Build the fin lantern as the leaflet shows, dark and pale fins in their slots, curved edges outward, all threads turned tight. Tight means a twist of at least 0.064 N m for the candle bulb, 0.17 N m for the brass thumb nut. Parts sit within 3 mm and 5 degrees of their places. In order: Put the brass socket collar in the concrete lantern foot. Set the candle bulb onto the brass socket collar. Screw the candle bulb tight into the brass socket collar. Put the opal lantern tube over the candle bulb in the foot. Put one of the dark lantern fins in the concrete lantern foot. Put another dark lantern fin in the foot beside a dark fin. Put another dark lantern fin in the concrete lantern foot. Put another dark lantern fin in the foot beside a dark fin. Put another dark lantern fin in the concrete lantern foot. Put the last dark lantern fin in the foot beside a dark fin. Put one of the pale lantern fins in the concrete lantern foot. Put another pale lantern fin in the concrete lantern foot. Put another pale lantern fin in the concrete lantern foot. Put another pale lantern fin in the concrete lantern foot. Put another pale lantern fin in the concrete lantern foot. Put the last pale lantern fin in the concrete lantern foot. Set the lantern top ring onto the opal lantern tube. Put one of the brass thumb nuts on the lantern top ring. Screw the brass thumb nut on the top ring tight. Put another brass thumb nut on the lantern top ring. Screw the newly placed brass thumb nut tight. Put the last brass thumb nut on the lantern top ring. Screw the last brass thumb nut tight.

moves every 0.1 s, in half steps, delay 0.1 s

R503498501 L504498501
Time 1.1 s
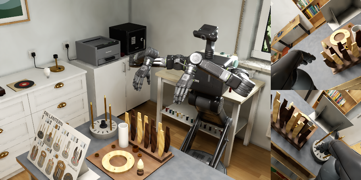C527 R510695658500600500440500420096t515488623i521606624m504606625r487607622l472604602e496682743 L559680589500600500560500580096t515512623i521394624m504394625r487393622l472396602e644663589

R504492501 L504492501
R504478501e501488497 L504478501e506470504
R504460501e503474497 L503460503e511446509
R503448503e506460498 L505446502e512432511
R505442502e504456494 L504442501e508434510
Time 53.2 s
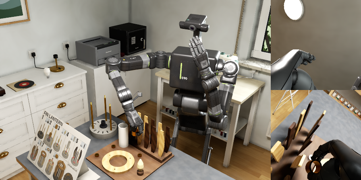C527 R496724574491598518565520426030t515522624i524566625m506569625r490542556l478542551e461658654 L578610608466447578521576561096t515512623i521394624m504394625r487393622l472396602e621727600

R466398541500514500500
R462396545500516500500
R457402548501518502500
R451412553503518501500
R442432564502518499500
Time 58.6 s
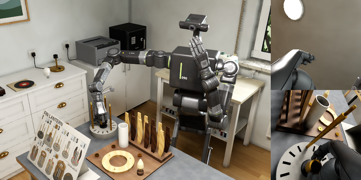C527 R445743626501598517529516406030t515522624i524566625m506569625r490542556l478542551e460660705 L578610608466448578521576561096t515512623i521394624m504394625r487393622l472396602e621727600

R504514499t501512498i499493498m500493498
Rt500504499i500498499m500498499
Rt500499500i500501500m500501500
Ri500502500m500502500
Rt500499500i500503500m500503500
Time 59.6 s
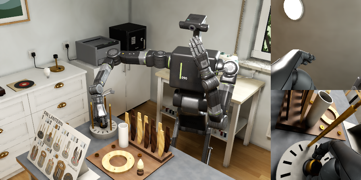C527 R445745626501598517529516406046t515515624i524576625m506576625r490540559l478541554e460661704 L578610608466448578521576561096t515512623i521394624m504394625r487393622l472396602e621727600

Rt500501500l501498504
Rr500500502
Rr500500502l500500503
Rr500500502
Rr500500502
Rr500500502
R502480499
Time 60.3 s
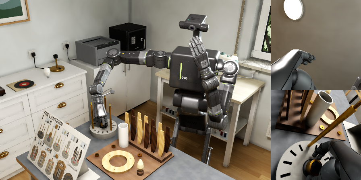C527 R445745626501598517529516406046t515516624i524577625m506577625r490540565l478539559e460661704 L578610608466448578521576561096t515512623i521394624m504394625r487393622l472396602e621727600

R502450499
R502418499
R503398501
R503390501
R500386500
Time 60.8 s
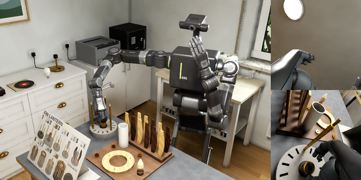C527 R445728626501599517529516406046t515516624i524577625m506577625r490540566l478539559e462658710 L578610608466448578521576561096t515512623i521394624m504394625r487393622l472396602e621727600

R502388499499500498500
R502388499
R509396489
R519416470501498502500
R532450445499496503500
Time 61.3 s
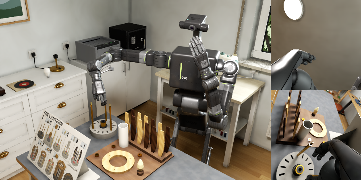C527 R445703625501599516529515405046t515516624i524577625m506577625r490540566l478539559e462657711 L578610608466448578521576561096t515512623i521394624m504394625r487393622l472396602e621727600

R545490423498494505500
R553520410496492506500
R557530406494492506500e484494436 Le500502500
R557530406493492504500e487492432
R557526408494492506500
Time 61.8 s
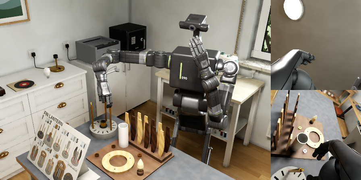C527 R456701607497599514533514407046t515516624i524577625m506577625r490540566l478539559e458656697 L578610608466447578521576561096t515512623i521394624m504394625r487393622l472396602e621727600

R557528408494492506500
R557530408493492504500
R557528408493492504500
R555528409493494504500
R557528406495494504500
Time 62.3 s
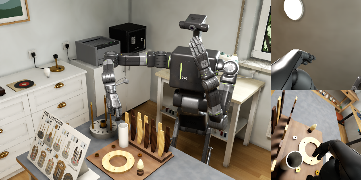C527 R469709583492599509539511409046t515516624i524577625m506577625r490540566l478539559e457656677 L578610608466447578521576561096t515512623i521394624m504394625r487393622l472396602e621727600

R557528408495496504500
R557528408495496504500e522504410
R556528411
R555526409497498503500
R555528409
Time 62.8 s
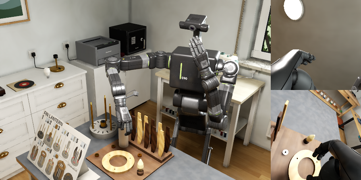C527 R483717559489599505542509410046t515516624i524577625m506577625r490540566l478539559e462658653 L578610608466447578521576561096t515512623i521394624m504394625r487393622l472396602e621727600

R555528409498498501500
R555528409
R554528412
R553528414
R542532433
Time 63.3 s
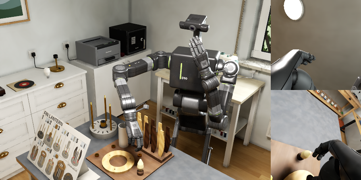C527 R497725536488599505544509411046t515516624i524577625m506577625r490540566l478539559e475663629 L578610608466447578521576561096t515512623i521394624m504394625r487393622l472396602e621727600

R524536460
R508532487
hold
R499502503
R501498502498500501500
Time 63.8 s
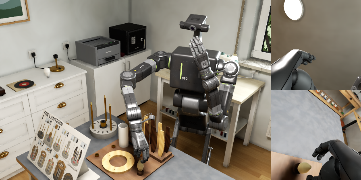C527 R503732526488599504543509410046t515516624i524577625m506577625r490540566l478539559e485668620 L578610608466447578521576561096t515512623i521394624m504394625r487393622l472396602e621727600

hold
hold
hold
hold
R499496504
hold
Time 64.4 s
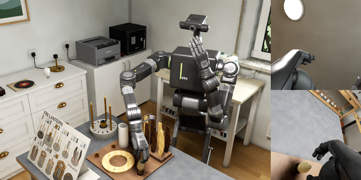C527 R503733526488599504543509410046t515516624i524577625m506577625r490540566l478539559e485668620 L578610608466447578521576561096t515512623i521394624m504394625r487393622l472396602e621727600

hold
hold
R505514502
R505532502
R505540502
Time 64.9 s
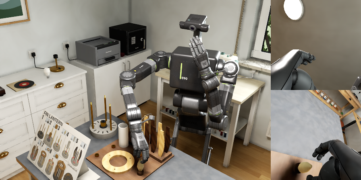C527 R503736526488599504543509410046t515516624i524577625m506577625r490540566l478539559e485670621 L578610608466447578521576561096t515512623i521394624m504394625r487393622l472396602e621727600

R503534501
R503530501
R501526502
R503516503
hold
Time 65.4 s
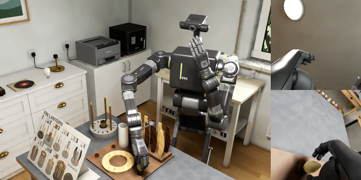C527 R503743526488599504543509410046t515516624i524577625m506577625r490540566l478539559e487674620 L578610608466447578521576561096t515512623i521394624m504394625r487393622l472396602e621727600

R503498501
Rt500503500i500497500m500498500
Rt500505500i500495500m500496500
Rt500505500m500496500
Rt500504500i500495500m500496500
Rt500504500i500495500m500496500
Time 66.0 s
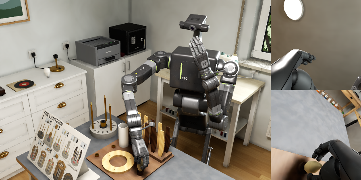C527 R503743526488599504543509410037t515520624i524573625m506573625r490540566l478539559e487674620 L578610608466447578521576561096t515512623i521394624m504394625r487393622l472396602e621727600

Rt500504500i500495500m500496500
Rt500504500i500495500m500496500
Rt500504500i500495500m500496500
Rt500504500i500495500m500496500
Rt500501500i500495500m500496500
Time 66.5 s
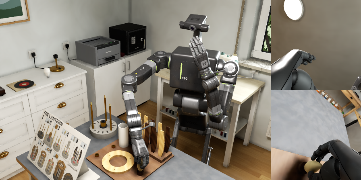C527 R503743526488599504543509410026t515525625i524565626m506567625r490540566l478539559e487674620 L578610608466447578521576561096t515512623i521394624m504394625r487393622l472396602e621727600

Ri500499500m500501500
Rt500507498i499498499m500499499r500500499
Rt501514497i499496499m500497499r500500497l501500497
Rt501516496i499493498m500494498
R501494502t502514497m500493498r500500497
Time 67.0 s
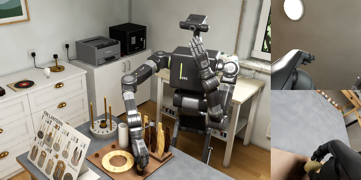C527 R503743526488599504543508410023t515528624i524565626m506567625r490540563l479539557e487674620 L578610608466447578521576561096t515512623i521394624m504394625r487393622l472396602e621727600

R501480502i499491497m500492497r500500497l501501498
R501462502l501501498
R503454501r500500497l500501498
R503458501t501514496r500500497l500500498
R503474501
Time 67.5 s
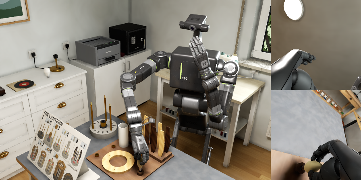C527 R503737526488599504543508410023t515527624i524564625m507566625r490540560l479540554e486671620 L578610608466447578521576561096t515512623i521394624m504394625r487393622l472396602e621727600

R501488502m499493498r500501497l500501498
hold
hold
Rr499501499l500501499
R499482504500498500500
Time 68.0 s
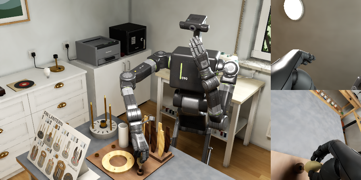C527 R503735526488599504543509410022t515527624i524564625m506566625r490541557l478541552e485670621 L578610608466447578521576561096t515512623i521394624m504394625r487393622l472396602e621727600

R493454511501492502500
R477428520501480502500r500502499l500500499
R459414533500466500500
R443412543500458500500
R438410547500454500500
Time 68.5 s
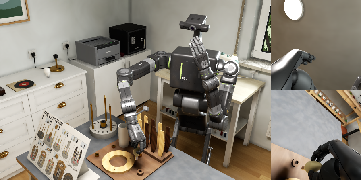C527 R497721531487599501558509419022t515527624i524564625m506566625r490543556l478542551e481665624 L578610608466447578521576561096t515512623i521394624m504394625r487393622l472396602e621727600

R438412549500454500500
R438412549501454497500
R436420554502452499500
R435430563502450499500
R430446573500450500500
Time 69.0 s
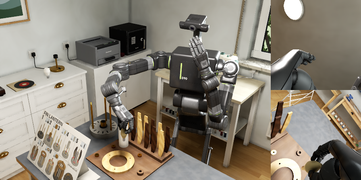C527 R480700543487599496585509449022t515527624i524564625m506566625r490543556l478542551e475658630 L578610608466448578521576561096t515512623i521394624m504394625r487393622l472396602e621727600

R429466582502450499500
R429482588502452499500
R431492596503452501500
R437496600503454501500
R444498602503454501500
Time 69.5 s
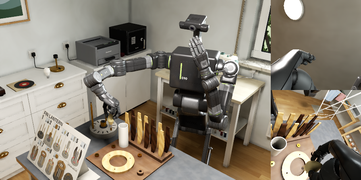C527 R460694566490599490599509492022t515527624i524564625m506566625r490543556l478542551e469654639 L578610608466448578521576561096t515512623i521394624m504394625r487393622l472396602e621727600

R450498606502454499500
R457498608502454499500
R462498610502452499500e473496569
R467498613503452501500e474484577
R473494613503454501500e476466582 Le498500501
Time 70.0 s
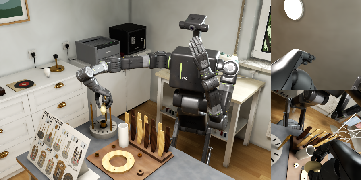C527 R449693593495599487594509533022t515527624i524564625m506566625r490543556l478542551e461653655 L578610608466448578521576561096t515512623i521394624m504394625r487393622l472396602e621727600

R479492617503454501500e481454587
R485490617502454499500e488452587
R489488616502454499500e496446588
R492496600502460499500e500458574
R495510572502472499500e499486553
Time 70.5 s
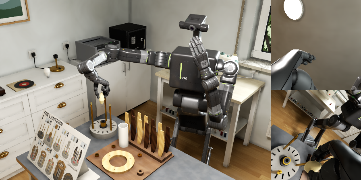C527 R445692619499599486576510564022t515527624i524564625m506566625r490543556l478542551e458643674 L578610608466448578521576561096t515512623i521394624m504394625r487393622l472396602e621727600

R497514541502484499500e498504530
Re499502511
hold
hold
hold
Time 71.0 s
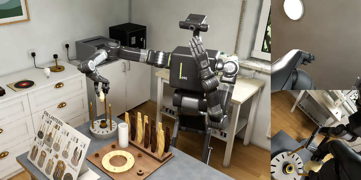C527 R444694626501599487569509571022t515527624i524564625m506566625r490543556l478542551e458641681 L578610608466447578521576561096t515512623i521394624m504394625r487393622l472396602e621727600

hold
hold
R501524504505500502500
R501550504508500504500
R501570504
R503576501
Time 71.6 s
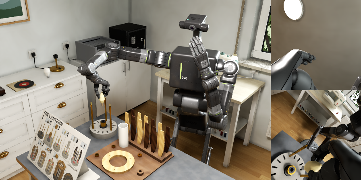C527 R444699627500599490569508572022t515527624i524564625m506566625r490543556l478542551e458643680 L578610608466448578521576561096t515512623i521394624m504394625r487393622l472396602e621727600

R503580501500500500500
R503578501
R503566501
R503552501
R502530499
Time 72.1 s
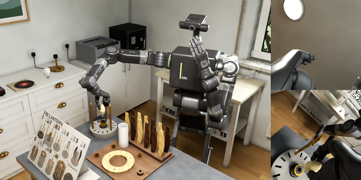C527 R443719627500600491569507572022t515527624i524564625m506566625r490543556l478542551e457649678 L578610608466448578521576561096t515512623i521394624m504394625r487393622l472396602e621727600

hold
hold
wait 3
R504496501
hold
hold
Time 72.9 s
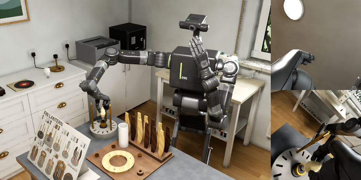C527 R444723627500600490569507572022t515527624i524564625m506566625r490543556l478542551e457650677 L578610608466448578521576561096t515512623i521394624m504394625r487393622l472396602e621727600

R504498499
hold
hold
R502506499
R504516499
R504518499
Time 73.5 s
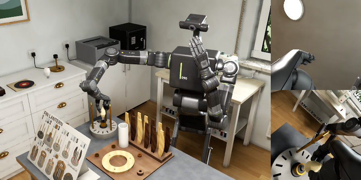C527 R444724627500600490569507572022t515527624i524564625m506566625r490543556l478542551e457650677 L578610608466448578521576561096t515512623i521394624m504394625r487393622l472396602e621727600

R502514499
R502508499
Re501496496
hold
hold
